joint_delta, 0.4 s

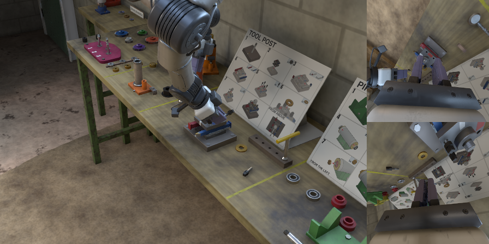R joints -59 2 -29 92 -102 -37 132, -33 -96 144, 64 -13 -76, 47 85 25, 6. L joints -8 35 -77 125 16 -89 13, 8 94 226, -29 -6 -95, 87 39 -29, 24. Torso joints 711. Base. Camera -717 -904 818, 47 69 -55, 82 -57 -1

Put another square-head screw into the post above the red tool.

R535529427425365425515495 L562370482419626423403500 B500500500
